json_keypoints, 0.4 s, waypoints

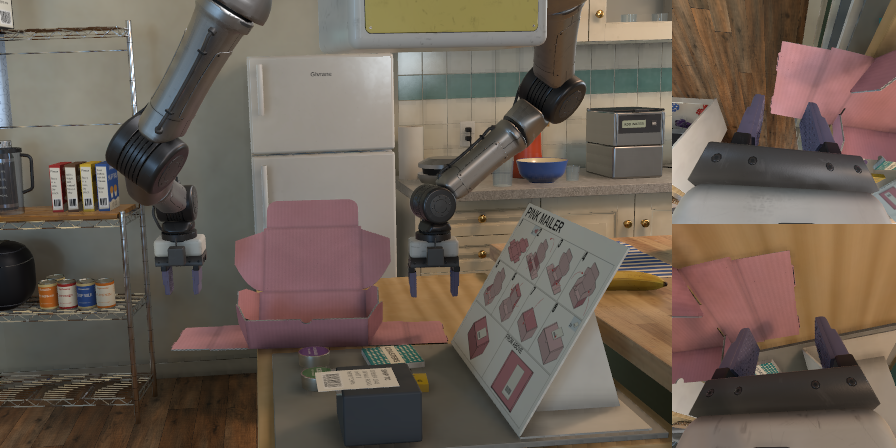R 313 -134 91, 0 0 -100, -29 -96 0, 70. L 476 345 106, 6 -2 -100, -29 -96 0, 46. Base. Camera -1168 486 506, 95 -27 -17, -28 -96 -3
{"right": {"points": [313.3, -133.7, 211.4, 326.6, -90.6, 91.5, 300.2, -176.6, 91.4]}, "left": {"points": [468.4, 347.4, 225.9, 466.6, 313.7, 106.1, 485.6, 376.9, 106.2]}, "base": [0.0, 0.0, 0.000]}

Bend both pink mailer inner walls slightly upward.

{"right": {"points": [303.5, -170.8, 159.6, 308.5, -154.8, 39.6, 298.6, -186.8, 39.6]}, "left": {"points": [471.5, 377.4, 161.7, 468.8, 368.0, 41.7, 474.8, 387.1, 41.7]}, "base": [0.0, 0.1, 0.000]}
